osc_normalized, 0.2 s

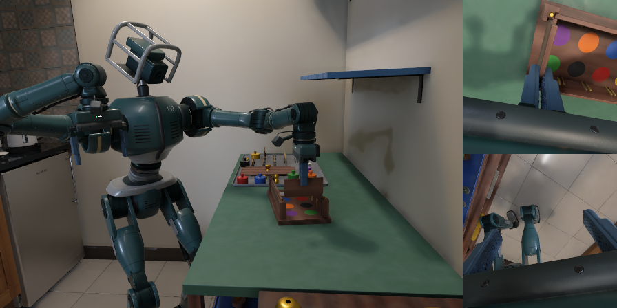R 372 -273 270, 0 0 -100, 0 -100 0, 110. L 621 241 138, 0 0 -100, -81 59 1, 5. Base. Camera 1240 -488 443, -78 58 -22, 60 80 -5

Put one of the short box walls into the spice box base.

[0.000, 0.000, 0.000, 0.000, 0.000, 0.000, -1.00, 0.000, 0.000, -0.063, -0.011, -0.009, 0.001, 1.00, 0.000, 0.000, 0.000]
